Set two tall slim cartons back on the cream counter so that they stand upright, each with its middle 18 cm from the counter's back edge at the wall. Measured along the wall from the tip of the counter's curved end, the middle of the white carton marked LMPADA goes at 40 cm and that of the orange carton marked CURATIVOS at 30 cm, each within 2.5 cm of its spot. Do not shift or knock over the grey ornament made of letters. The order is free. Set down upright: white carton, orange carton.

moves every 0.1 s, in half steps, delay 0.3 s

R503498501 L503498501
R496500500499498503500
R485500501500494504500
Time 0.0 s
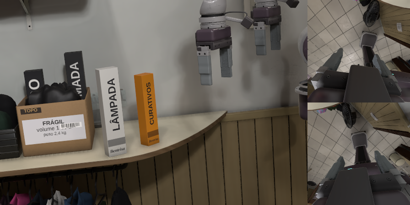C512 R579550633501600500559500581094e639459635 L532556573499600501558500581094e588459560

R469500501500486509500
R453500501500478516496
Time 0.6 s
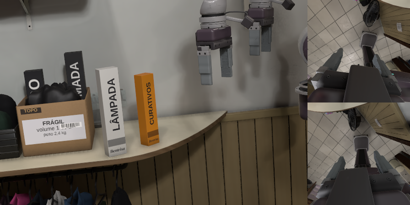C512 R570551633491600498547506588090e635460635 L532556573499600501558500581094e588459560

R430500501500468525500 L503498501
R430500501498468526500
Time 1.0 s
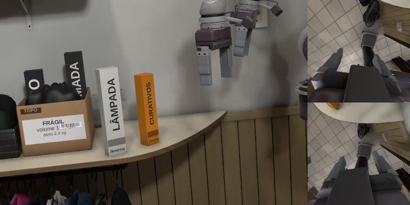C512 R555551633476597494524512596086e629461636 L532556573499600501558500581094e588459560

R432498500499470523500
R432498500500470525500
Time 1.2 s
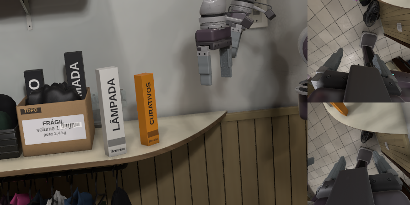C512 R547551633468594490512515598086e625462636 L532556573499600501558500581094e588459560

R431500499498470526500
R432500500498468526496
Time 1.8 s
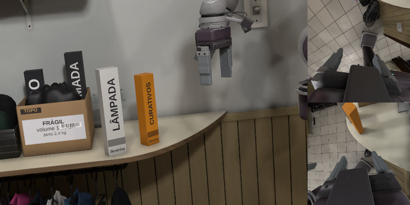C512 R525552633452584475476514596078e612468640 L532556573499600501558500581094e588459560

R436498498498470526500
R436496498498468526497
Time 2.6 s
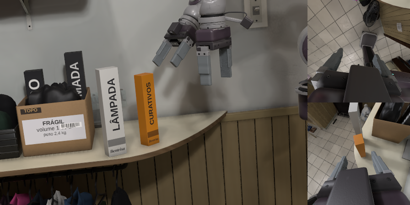C512 R498552632444567451436502577075e593484647 L531556573499600501558500581094e588459560

hold
hold
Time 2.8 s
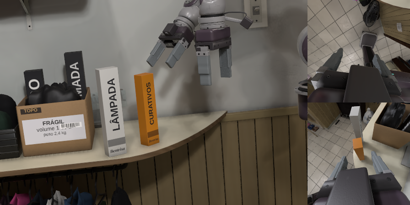C512 R496552632443565449433500574075e591487648 L531556573499600501558500581094e588459560

hold
hold
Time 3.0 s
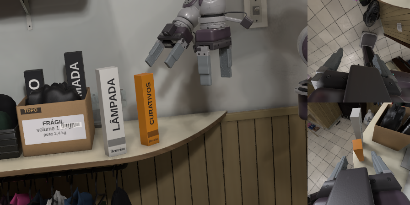C512 R496551632443564449433500574075e591487648 L531556573499600501558500581094e588459560

hold
R504496500
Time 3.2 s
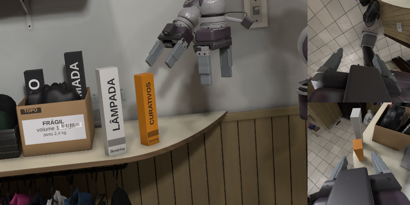C512 R496551632443564449433500574075e591487648 L532556573499600501558500581094e588459560

hold
hold
hold
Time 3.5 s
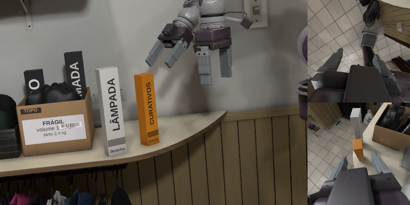C512 R496551632443564449433500574075e591487648 L531556573499600501558500581094e588459560

R502500499
R497506495
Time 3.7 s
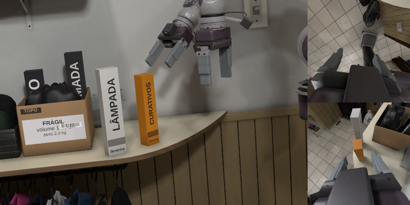C512 R496551632443564449433500574075e591486648 L531556573499600501558500581094e588459560

R489516488
R478530476500502500500
R466542466
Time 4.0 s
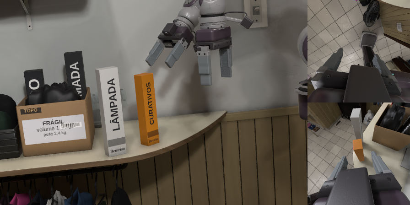C512 R496551632443564449433500574075e590487648 L532556573499600501558500581094e588459560

R459550458500502500500
R458552457500504500500
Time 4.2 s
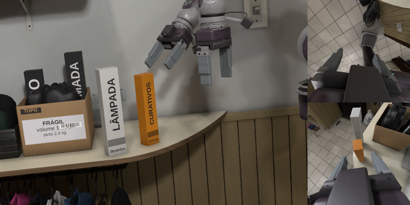C512 R494554630443564449433500574075e588490647 L532556573499600501558500581094e588459560

R465544464
R475532475
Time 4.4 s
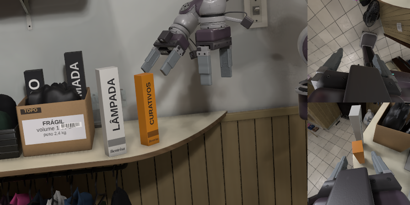C512 R490559626443565449433500574075e584495645 L532556573499600500558500581094e588459560

R484520483
R492514489
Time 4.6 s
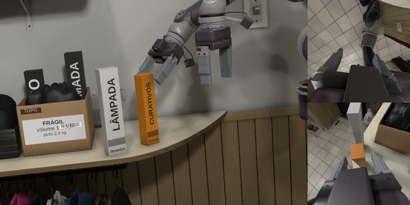C512 R485564622443565450434501575075e581500643 L531556573499600501558500581094e588459560

hold
hold
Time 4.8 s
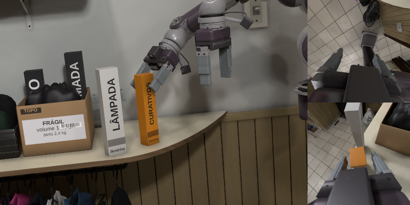C512 R482568619443565450434500575075e579503642 L531556573499600501558500581094e588459560

R503498501
R503498501500500500472
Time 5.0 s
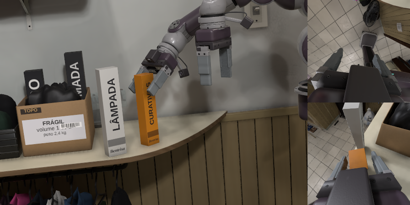C512 R481569618443565450434500575075e578504642 L531556573499600501558500581094e588459560

hold
R504498500
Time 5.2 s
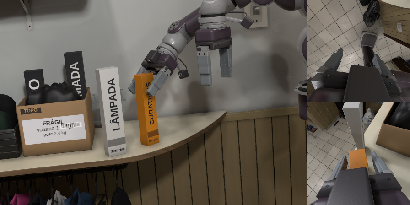C512 R481569618442565450434500576075e578504642 L531556573499600501558500581094e588459560

hold
hold
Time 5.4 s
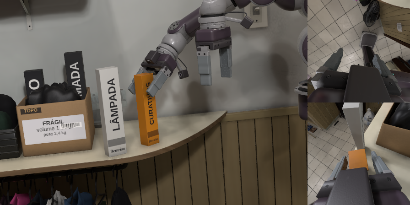C512 R481569618443565450434500576047e578505642 L531556573499600501558500581094e588459560

hold
hold
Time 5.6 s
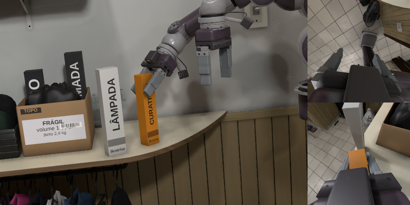C512 R481569618443565450434500576047e578504642 L531556573499600501558500581094e588459560

hold
hold
R505498502
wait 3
R503498501501500502497
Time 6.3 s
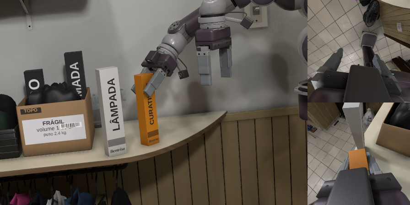C512 R481569618443565450434500576047e578504642 L531556573499600501558500581094e588459560

R503498501501500502496
R504496500500500500497
hold
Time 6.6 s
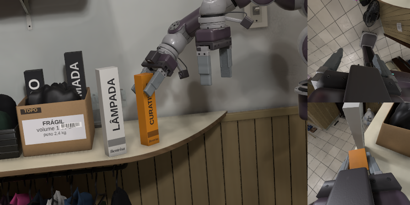C512 R481569619442565450434500576044e578504642 L531556573499600501558500581094e588459560

R504498500498500501497
hold
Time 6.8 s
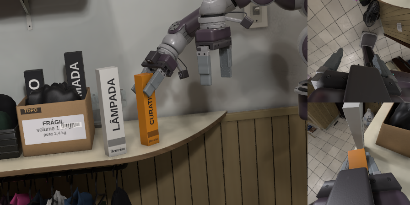C512 R481569618442565450434500576041e578504642 L531556573499600501558500581094e588459560

hold
hold
